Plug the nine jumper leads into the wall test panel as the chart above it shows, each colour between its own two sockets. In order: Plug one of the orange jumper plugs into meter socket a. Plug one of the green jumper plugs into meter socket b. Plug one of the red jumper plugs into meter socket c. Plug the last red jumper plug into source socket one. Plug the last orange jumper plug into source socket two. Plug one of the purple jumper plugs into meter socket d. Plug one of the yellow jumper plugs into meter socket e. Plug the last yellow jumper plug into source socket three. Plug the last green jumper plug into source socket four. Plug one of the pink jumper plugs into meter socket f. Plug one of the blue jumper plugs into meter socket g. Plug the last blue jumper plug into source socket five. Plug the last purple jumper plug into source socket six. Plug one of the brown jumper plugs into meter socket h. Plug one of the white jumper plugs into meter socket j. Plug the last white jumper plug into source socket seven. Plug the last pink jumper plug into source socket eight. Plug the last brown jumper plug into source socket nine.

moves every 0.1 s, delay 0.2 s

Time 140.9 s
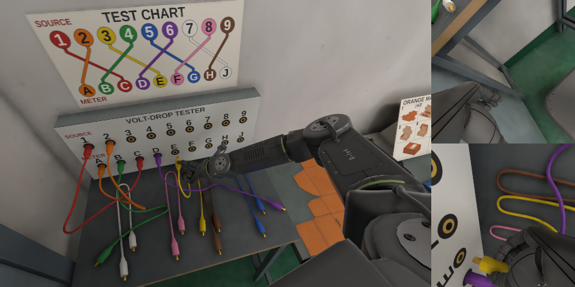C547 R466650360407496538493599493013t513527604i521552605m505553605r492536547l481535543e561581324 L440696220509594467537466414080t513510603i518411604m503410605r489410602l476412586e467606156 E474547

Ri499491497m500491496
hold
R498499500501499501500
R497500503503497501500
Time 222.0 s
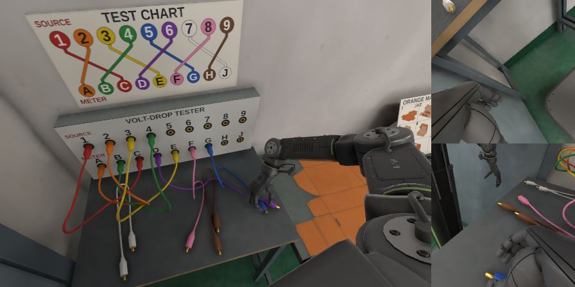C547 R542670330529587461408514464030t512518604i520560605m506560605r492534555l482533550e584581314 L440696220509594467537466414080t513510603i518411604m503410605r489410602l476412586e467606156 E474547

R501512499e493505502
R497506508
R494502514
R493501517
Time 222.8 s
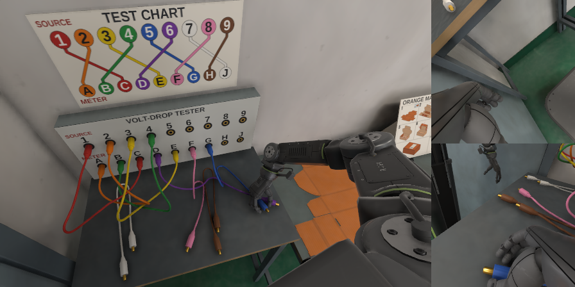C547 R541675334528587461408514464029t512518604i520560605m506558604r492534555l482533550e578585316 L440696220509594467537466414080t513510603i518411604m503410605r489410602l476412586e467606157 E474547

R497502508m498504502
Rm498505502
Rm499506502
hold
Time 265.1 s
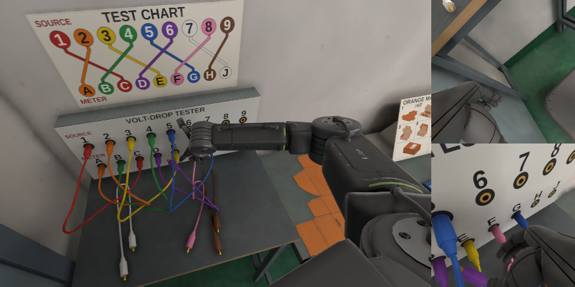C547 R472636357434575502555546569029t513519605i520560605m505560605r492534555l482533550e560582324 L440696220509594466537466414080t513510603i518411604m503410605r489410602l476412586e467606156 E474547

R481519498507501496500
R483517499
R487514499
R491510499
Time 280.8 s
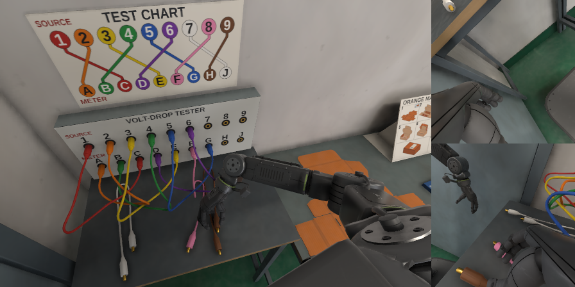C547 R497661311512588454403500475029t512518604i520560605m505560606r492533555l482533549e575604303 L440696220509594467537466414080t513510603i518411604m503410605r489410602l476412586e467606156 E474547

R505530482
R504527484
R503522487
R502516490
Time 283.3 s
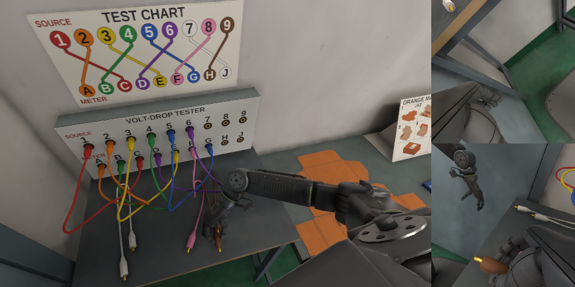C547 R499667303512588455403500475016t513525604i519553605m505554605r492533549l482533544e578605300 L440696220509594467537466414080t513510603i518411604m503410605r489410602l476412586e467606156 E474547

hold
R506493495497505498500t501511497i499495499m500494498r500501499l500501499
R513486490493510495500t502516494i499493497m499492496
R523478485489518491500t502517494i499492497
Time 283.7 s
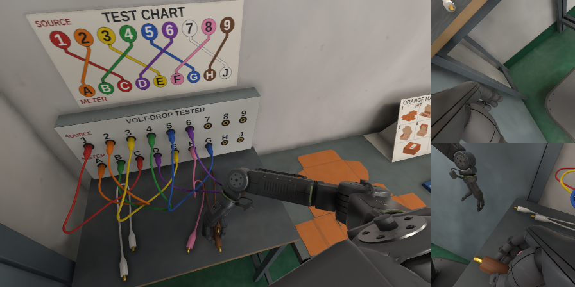C547 R499666303512588454403500475016t512526604i520553605m505554605r492534548l482534543e579605300 L440696220509594467537466414080t513510603i518411604m503410605r489410602l476412586e467606156 E474547

R529473483485523488500t502520493i499490497m499489496r499501499
R532472483481527486500t502522492i498489497m500488496
R533473486479529485500t503524490i498488496m500487495
R531477490478531485500t504525489r500501500
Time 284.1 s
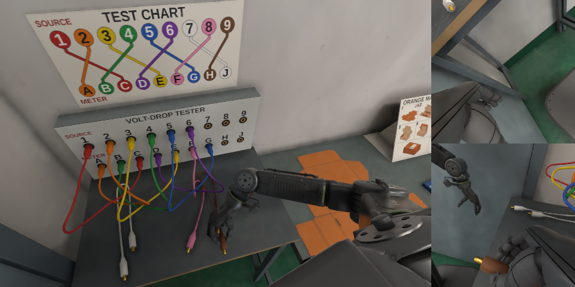C547 R506660299510581443401507493014t512526604i520552605m505553605r492535547l482535543e589599297 L440696220509594467537466414080t513510603i518411604m503410605r489410602l476412586e467606156 E474547

R529482496478531484500m499487494
R525488502477532484500m499486494
R522493508477532485500t504521492i498490497m499488495e518474497
R520497514477532485500t503517494i498492498m500490496
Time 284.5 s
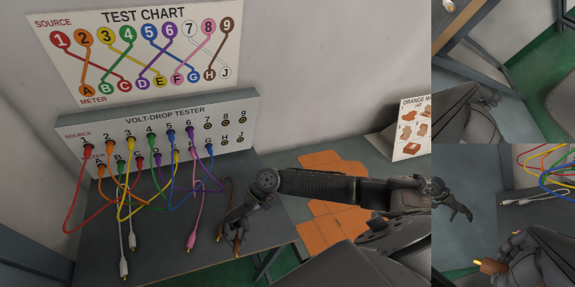C547 R515652296500565424405525521013t511527604i520552605m505553605r491536547l482535543e599589294 L440696220509594467537466414080t513510603i518411604m503410605r489410602l476412586e467606157 E474547

R519501518478532485500
R519502522478532485500
R520503525478532486500
R521502527478532487500
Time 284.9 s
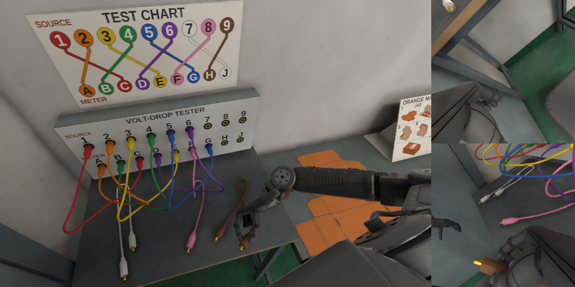C547 R521651299481547413422547542014t511526604i519552605m505554605r491536547l482535543e603583294 L440696220509594467537466414080t513510603i518411604m503410605r489410602l476412586e467606157 E474547

R522502530478533487500
R523501532479533488500
R524500535479534489500
R524500537479534490500
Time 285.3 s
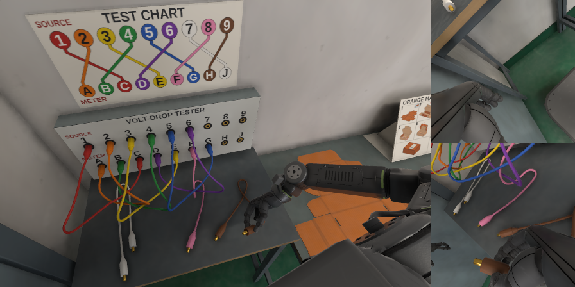C547 R526651308457530415447568551014t511526604i519552605m505554605r491536547l482535543e605580293 L440696220509594467537466414080t513510603i518411604m503410605r489410602l476412586e467606157 E474547

R523499539479535491500
R519498541479535492500
R514497542480536493500t504519493i499491496m500489495
R506496543480536495500t504521492i499490496m499488495
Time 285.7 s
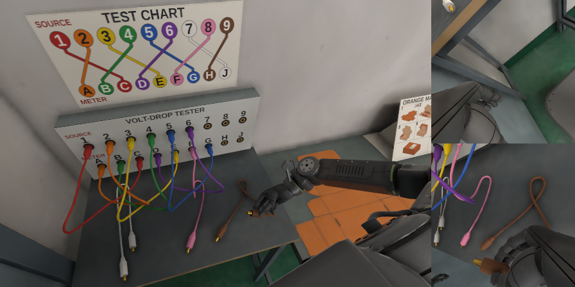C547 R533651320431518430473583548014t511526604i519552605m505554605r491536547l482535543e606577293 L440696220509594467537466414080t513510603i518411604m503410605r489410602l476412586e467606157 E474547

R498495544480536496500t504524490i499489496m499487494
R489494545480536498500t504525490i498488496m499486494
R481493546481537500500
R473493546481537502500
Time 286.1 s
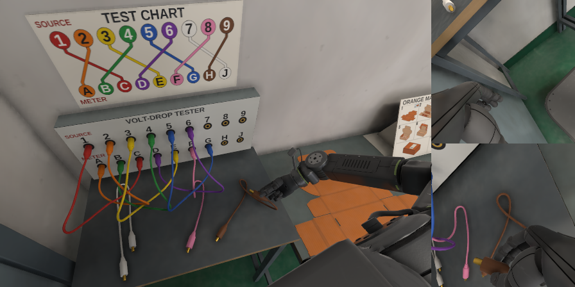C547 R534650334410510458495594535014t512527604i520552605m505553605r491536547l482535543e605577294 L440696220509594467537466414080t513510603i518411604m503410605r489410602l476412586e467606156 E474547

R468494546481537505500
R466495545481537507500
R467497544481536509500
R469500542483532509500e480518514
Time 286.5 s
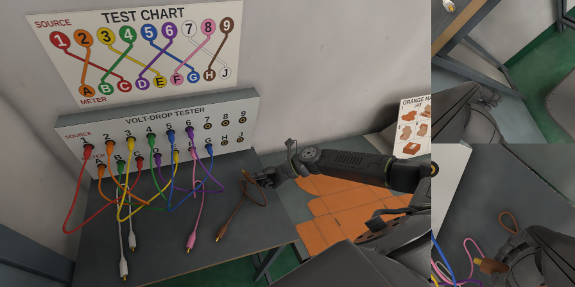C547 R526648350400503494502599515013t512527604i520552605m505553605r491536547l482535543e602581296 L440696220509594467537466414080t513510603i518411604m503410605r489410602l476412586e467606156 E474547

R471503540486527509500e477519515
R475507538491518506500
R479508535
R485507525
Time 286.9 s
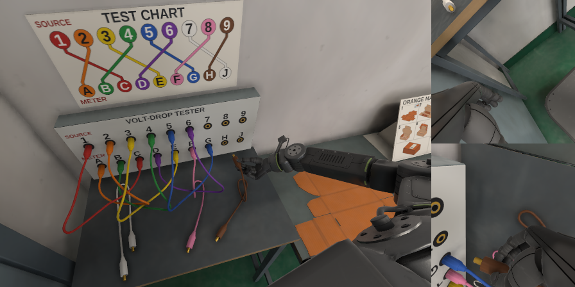C547 R517648364404495527494600497013t512526604i520552605m505553605r491536547l482535543e595587300 L440696220509594467537466414080t513510603i518411604m503410605r489410602l476412586e467606156 E474547

hold
R496501505
Rt503518493i499492497m499490495
hold
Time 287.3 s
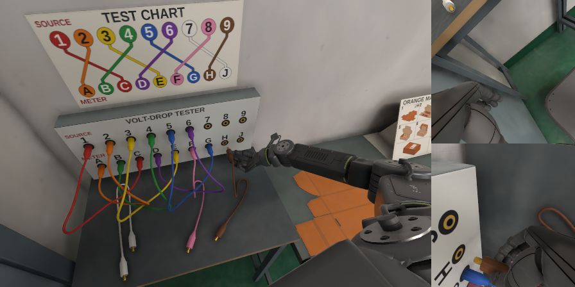C547 R513650372406494532492600495013t512526604i520552605m505553605r491536547l482535543e590591303 L440696220509594466537466414080t513510603i518411604m503410605r489410602l476412586e467606156 E474547

hold
Rt502518494m500491496
hold
R499500500
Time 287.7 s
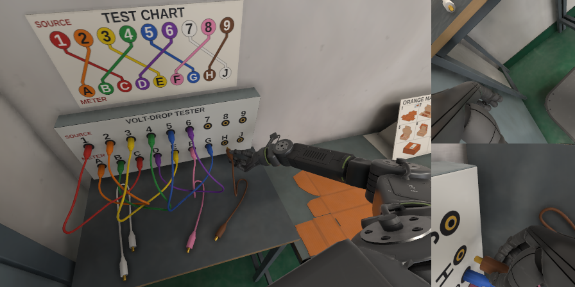C547 R513650373406495532493600495014t513526604i520552605m504552605r491536547l482535543e590591303 L440696220509594467537466414080t513510603i518411604m503410605r489410602l476412586e467606156 E474547

R498500503503499501500
R497501506505497502500
R497501507507496502500t501519493
R497501506506497502500
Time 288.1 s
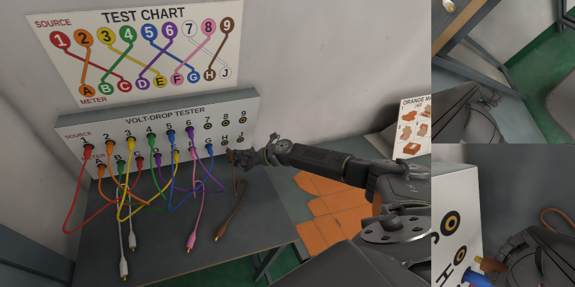C547 R513650373405494532492600496014t513526604i520552605m505552605r491536547l482535543e589592303 L440696220509594467537466414080t513510603i518411604m503410605r489410602l476412586e467606156 E474547

R498501503504498501500
hold
hold
hold
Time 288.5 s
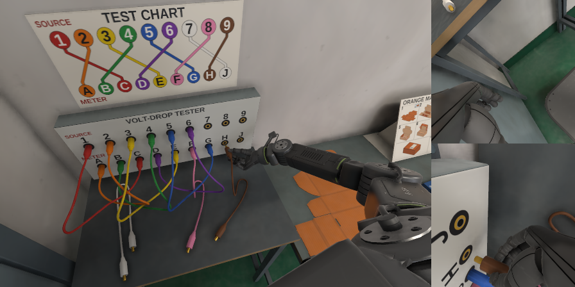C547 R512650375405490528490600502014t513526604i520552605m505553605r491536547l482535543e587594303 L440696220509594466537466414080t513510603i518411604m503410605r489410602l476412586e467606156 E474547

hold
R498499503
R497499507501499500500t500518493
R497499509
R498499509
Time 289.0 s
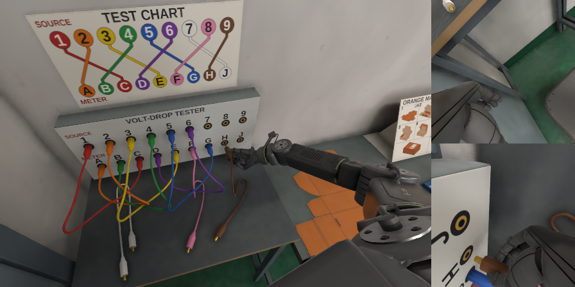C547 R512650376404490528490599502014t512526604i520552605m505553605r491536547l482535543e586595304 L440696220509594467537466414080t513510603i518411604m503410605r489410602l476412586e467606156 E474547

R497498507
R498499506
R498499506
R498499506
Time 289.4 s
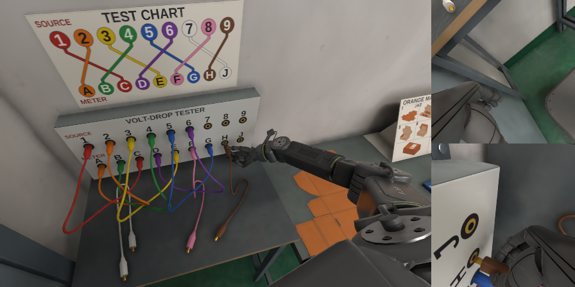C547 R511650379404490527490599503014t512526604i520552605m505553605r491536547l482535543e583596305 L440696220509594466537466414080t513510603i518411604m503410605r489410602l476412586e467606156 E474547

R498499505
Rt502520493m500490495
Rt502522492i499490497m500489495
Rt503524490i498489496m500487494
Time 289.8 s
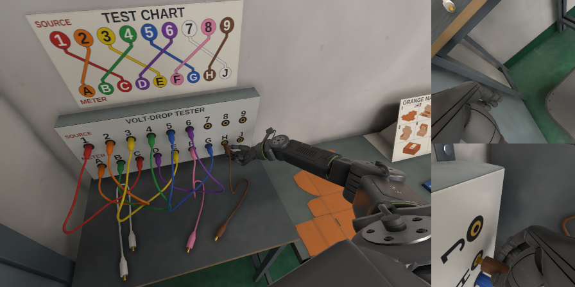C547 R511651380404490527490599502014t511526604i520552605m504553605r491536547l482535543e582596306 L440696220509594467537466414080t513510603i518411604m503410605r489410602l476412586e467606157 E474547

Rt503525489
hold
R498498501t504529487i499486495m500485493
R497498504t506535481i498482493m499481490
R496497508t506536480
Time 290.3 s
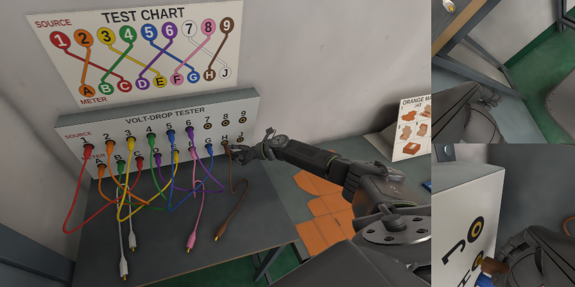C547 R511651380404490527490599502013t511527604i519552605m505553605r491536547l482535543e581596306 L440696220509594467537466414080t513510603i518411604m503410605r489410602l476412586e467606157 E474547

R495497512
R494496514t505537479
R494496515
R493496516t507535481m495483492
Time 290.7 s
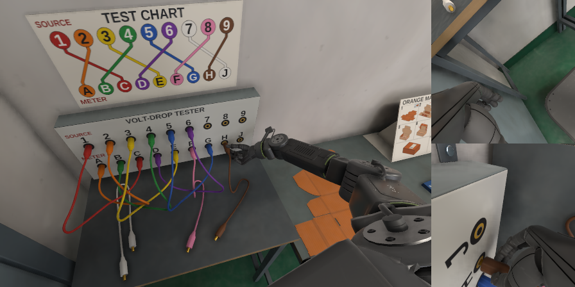C547 R510651382404490527490600502013t510527604i519551605m509552605r491536547l482535543e579596308 L440696220509594467537466414080t513510603i518411604m503410605r489410602l476412586e467606157 E474547

R493496517
R493496517t509533483i498485494m497483492
hold
hold
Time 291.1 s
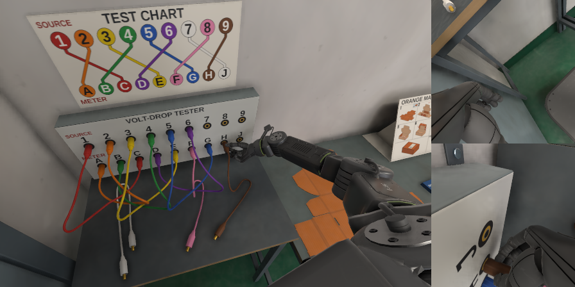C547 R510651385404490526490600502012t506527603i518551604m503553605r491536547l482535543e576597310 L440696221509594467537466414080t513510603i518411604m503410605r489410602l476412586e466606158 E474547

R495497505t511534482i500484493
R497498500
R498498496t511535481i499483493m501482491
R498498493
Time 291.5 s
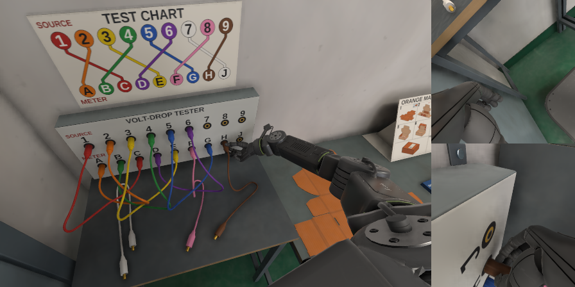C547 R510650385404490527491600502012t507527603i519551604m504553605r491536547l482535543e576597310 L440696221509594467537466414080t513510603i518411604m503410605r489410602l476412586e466606158 E474547

R498498494
hold
R498498496t507534482i499484493
hold
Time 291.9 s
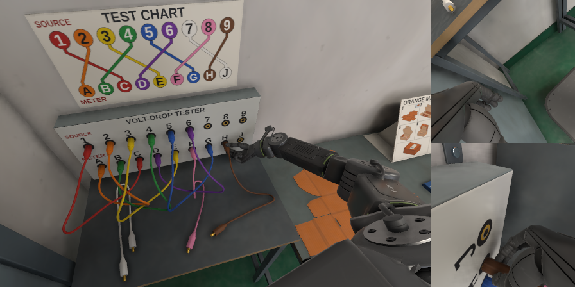C547 R510650382404490527490600502013t509527604i518551604m508553605r491536547l482535543e580596307 L440696220509594466537466414080t513510603i518411604m503410605r489410602l476412586e467606156 E474547

Rt506533483i499485494m496483491
hold
Rt503525489i497489496m496486493
Rt501509498i498496499m499495499
Rt500499500i499500500m502500500
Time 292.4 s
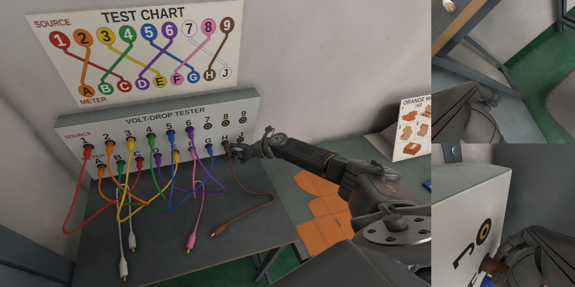C547 R510650382404490528490599502013t510527604i521551605m507553605r491536547l482535543e580596307 L440696220509594466537466414080t513510603i518411604m503410605r489410602l476412586e467606156 E474547

Rt500499500i500501500m503501500
Rt500499499i500502499m501502499
Rt500498499i500502499m500502499
Rt500494500i500505500m500505499r500499501l500500501
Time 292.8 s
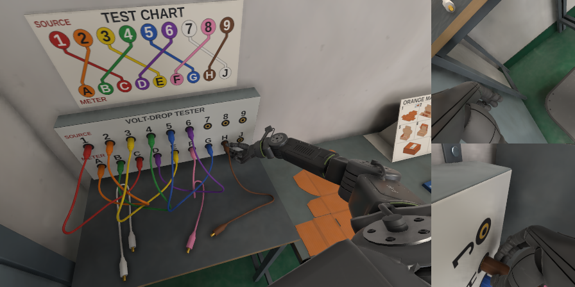C547 R510650382404490527490599503018t510524604i521554605m509555606r491536547l482535543e580596307 L440696220509594466537466414080t513510603i518411604m503410605r489410602l476412586e467606156 E474547

Rt501493501i499508501m498506500r500500503
Rt502496501m498503500r500499504l500499503
Ri499502500m497501500l501497504
R501499499i500499500r500498504l501498505
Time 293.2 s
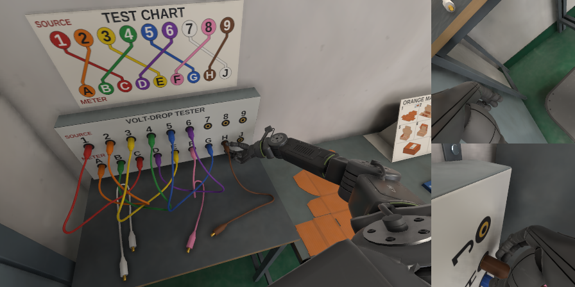C547 R510650382404490527490599503030t511518604i520561605m507561605r492536550l482535544e580596307 L440696220509594466537466414080t513510603i518411604m503410605r489410602l476412586e467606156 E474547

R508498499r500499504
R516494499r500499503
R525481498501499500500l500500501
R531466498503496499500r500500501l500500501
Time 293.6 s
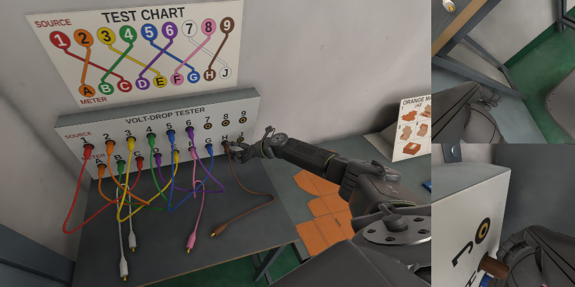C547 R512650382404490527490599502030t512518605i520560605m506561605r492534554l482532549e581596307 L440696220509594466537466414080t513510603i518411604m503410605r489410602l476412586e467606156 E474547

R531450498510487498500e529470499
R527437499519478498500e523468503
R520427498526470499500
R513422494530467500500
